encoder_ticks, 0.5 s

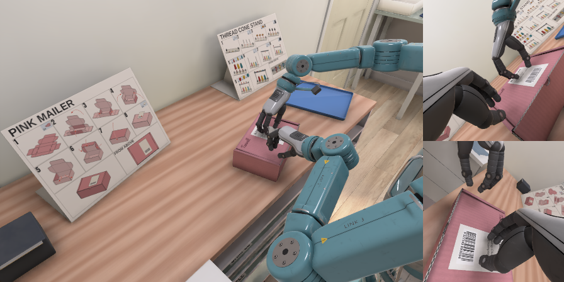R joints 79 21 -83 72 95 -54 -38, 541 -20 97, 1 0 -100, 17 99 0, 34, tips 15 23 124, 22 70 125, 4 74 127. L joints 41 36 -69 132 -11 -82 68, 449 85 120, 42 -7 -91, -89 15 -42, 16, tips 15 -31 124, 21 -63 126, 5 -63 125. Torso joints 327. Base. Camera 172 677 698, 51 -55 -65, -73 -68 0
2943,2284,1108,2863,3133,1429,1621,34,15,23,124,22,70,125,4,74,127,2515,2461,1262,3553,1921,1118,2822,16,15,-31,124,21,-63,126,5,-63,125,327,0,0,2048

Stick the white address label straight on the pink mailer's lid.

2940,2305,1096,2904,3125,1442,1643,31,15,24,124,22,70,125,4,71,126,2515,2460,1262,3552,1920,1118,2822,16,15,-31,124,21,-63,126,5,-63,125,327,0,0,2048
